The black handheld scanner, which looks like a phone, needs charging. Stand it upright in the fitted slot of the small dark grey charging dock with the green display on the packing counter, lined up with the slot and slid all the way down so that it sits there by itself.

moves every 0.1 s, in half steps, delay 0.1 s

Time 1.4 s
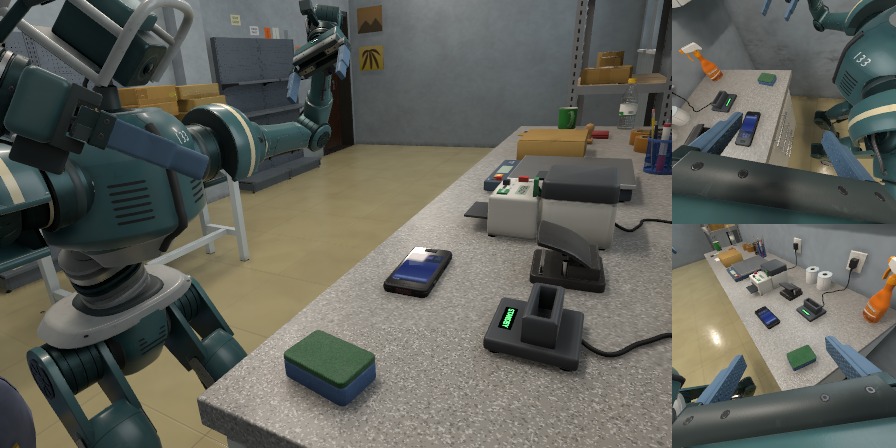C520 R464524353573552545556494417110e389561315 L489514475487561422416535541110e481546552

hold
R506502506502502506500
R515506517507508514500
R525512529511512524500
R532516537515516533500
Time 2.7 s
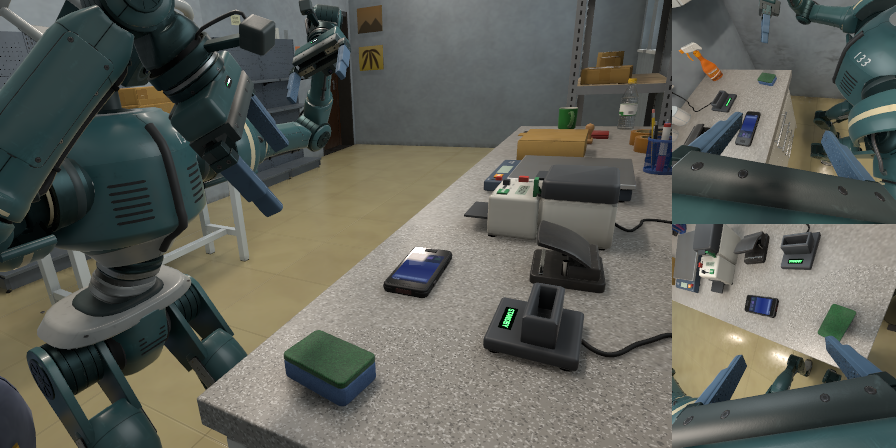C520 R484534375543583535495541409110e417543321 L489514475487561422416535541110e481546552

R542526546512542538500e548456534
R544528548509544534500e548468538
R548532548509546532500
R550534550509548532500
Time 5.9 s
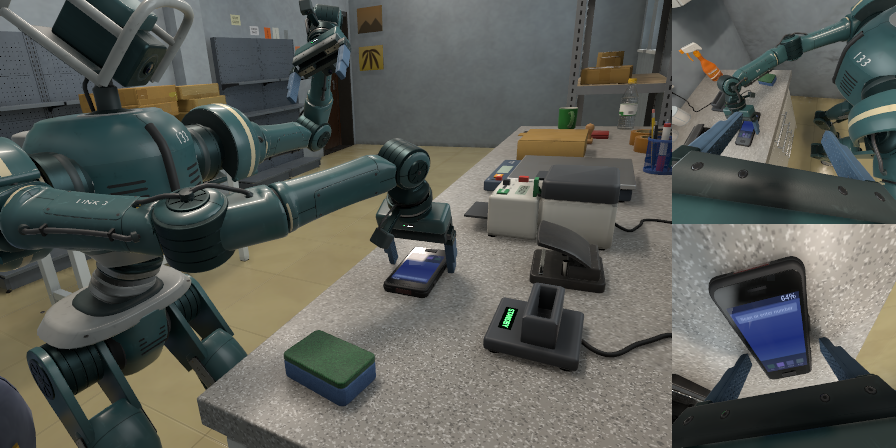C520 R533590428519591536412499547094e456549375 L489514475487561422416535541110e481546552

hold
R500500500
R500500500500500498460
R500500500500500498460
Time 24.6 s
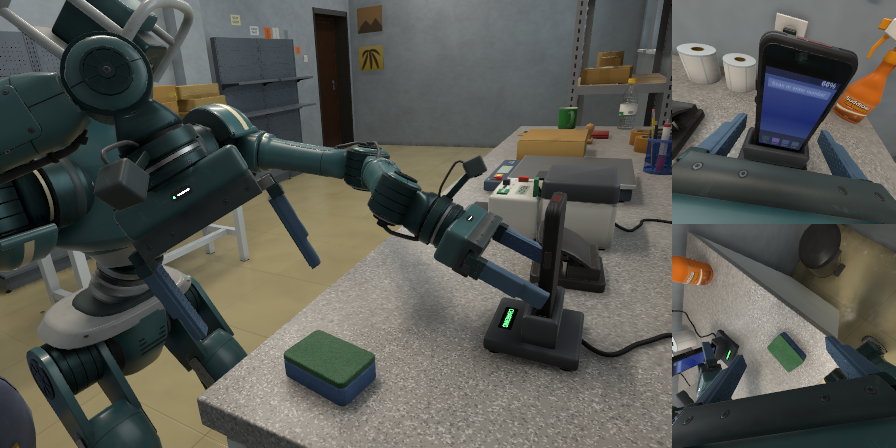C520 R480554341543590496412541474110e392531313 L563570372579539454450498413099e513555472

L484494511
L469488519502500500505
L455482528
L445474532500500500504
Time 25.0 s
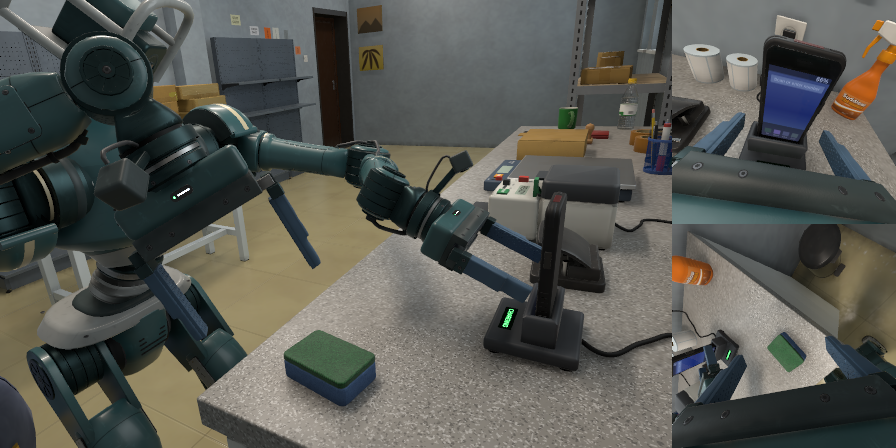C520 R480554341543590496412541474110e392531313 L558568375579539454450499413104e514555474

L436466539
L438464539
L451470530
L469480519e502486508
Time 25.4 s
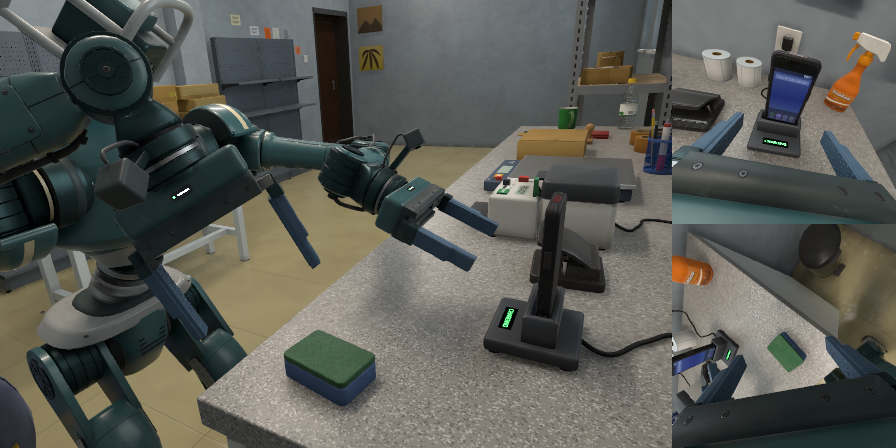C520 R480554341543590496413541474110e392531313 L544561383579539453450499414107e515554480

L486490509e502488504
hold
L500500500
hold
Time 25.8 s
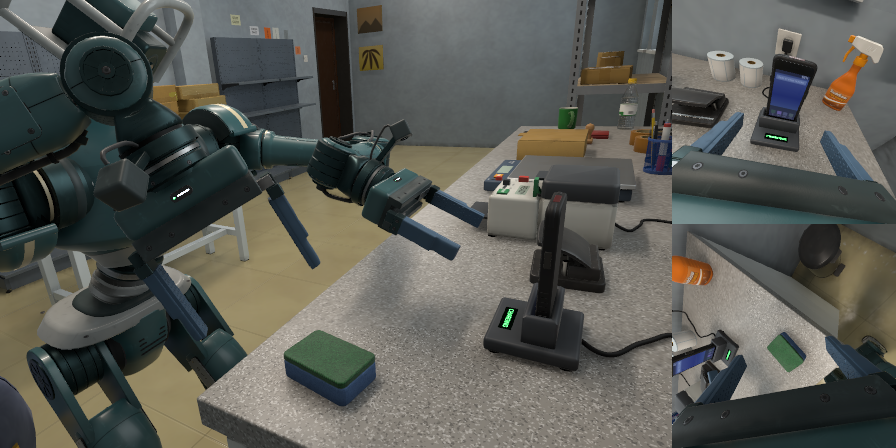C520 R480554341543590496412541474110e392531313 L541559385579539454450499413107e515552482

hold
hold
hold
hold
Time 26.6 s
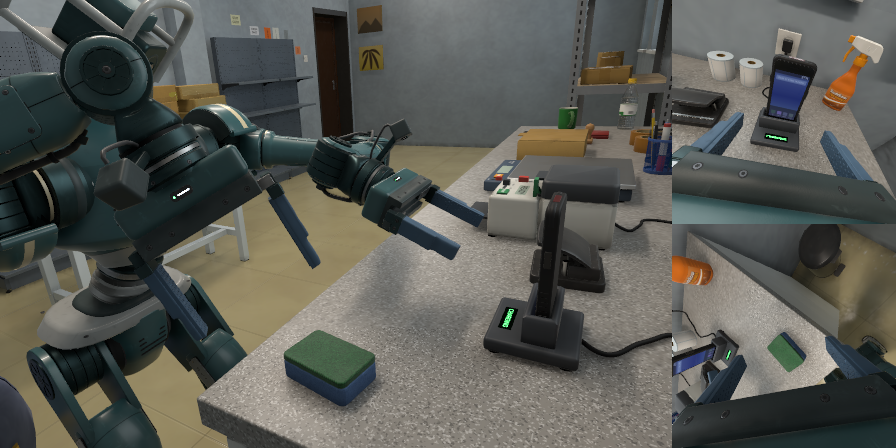C520 R480554341543590496412541474110e392531313 L541559385579539454450499413107e515552482

hold
hold
hold
hold
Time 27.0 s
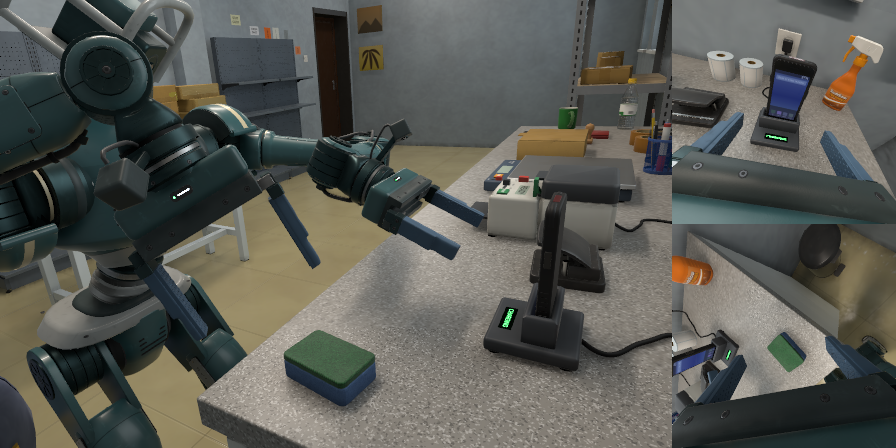C520 R480554341543590496412541474110e392531313 L541559385579539454450499413107e515552482

done
